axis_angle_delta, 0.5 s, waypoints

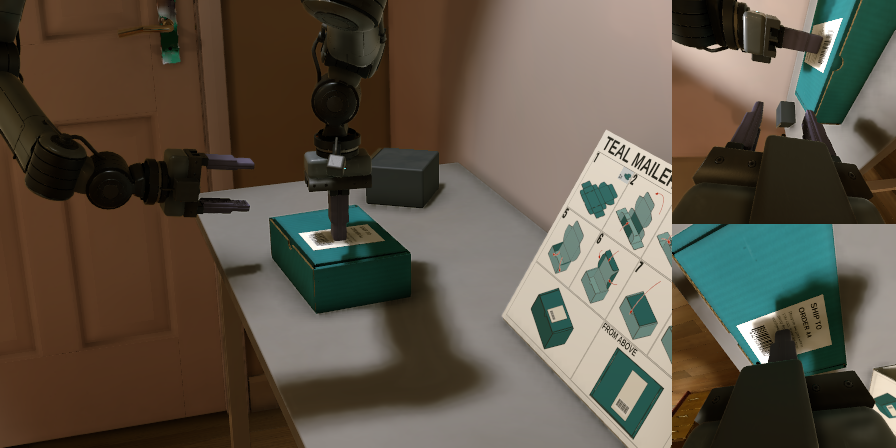R 397 -49 86, -2 0 -100, 99 -14 -2, 0. L 271 40 149, 98 2 -17, -17 0 -98, 57. Base. Camera -63 -1580 706, 27 90 -36, 95 -30 -4

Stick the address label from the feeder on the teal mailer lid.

right position: -3.4 -0.1 0.3; rotation: 0.03 -0.97 -0.25 0.9
left position: -0.3 0.9 0.2; rotation: -0.01 -0.84 -0.54 0.3; gripper: 6.0
base: 0.0 0.0 0.0
